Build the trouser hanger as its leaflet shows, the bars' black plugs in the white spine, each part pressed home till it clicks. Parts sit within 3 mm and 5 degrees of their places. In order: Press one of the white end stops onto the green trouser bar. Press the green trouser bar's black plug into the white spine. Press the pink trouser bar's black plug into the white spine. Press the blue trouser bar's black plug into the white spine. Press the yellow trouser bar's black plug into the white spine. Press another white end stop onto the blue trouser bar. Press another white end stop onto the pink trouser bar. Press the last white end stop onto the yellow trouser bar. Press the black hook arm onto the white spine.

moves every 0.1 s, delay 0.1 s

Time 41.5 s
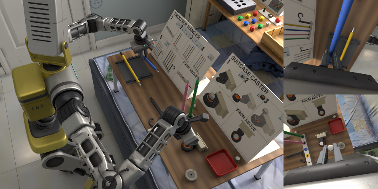C549 R553735393544588516534500406019e480715339 L506759534514599505411515458013e435723563

L510478453482502494500e510503492
L510478453482502494500
L509479453482502494500
L509482453482502495500
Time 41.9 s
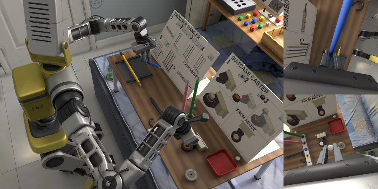C549 R553735393544588516534500406019e480716339 L510750514522595479411511457013e439724559

L510487453482502495500
L510492453482502494500
L509497453482502494500
L509501454481502494500
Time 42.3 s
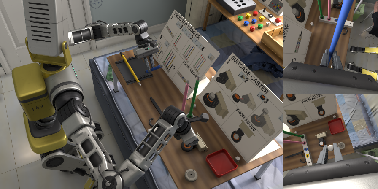C549 R553735393544588516534500406019e480716339 L515745494529584454410507457013e443729554

L509503454481502494500
L509504455482502494500e501523484
L509504455483502494500
L508503455482502494500
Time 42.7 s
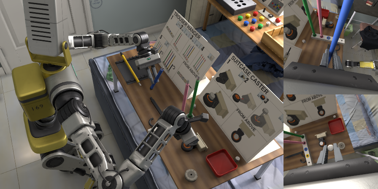C549 R553735393544588516534500406019e480716339 L518746475533566433409504459013e444739547

L508503455482501494500
L509503458483501494500
L509503461485502495500
L509503469488501496500
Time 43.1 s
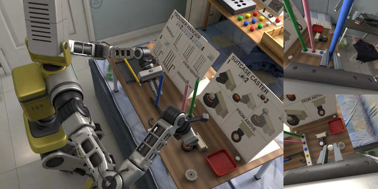C549 R553735393544588516534500406019e480716339 L522747456536544418408501460013e445749537

L510503476491501497500
L510504485494500498500
L509504492
L507503497
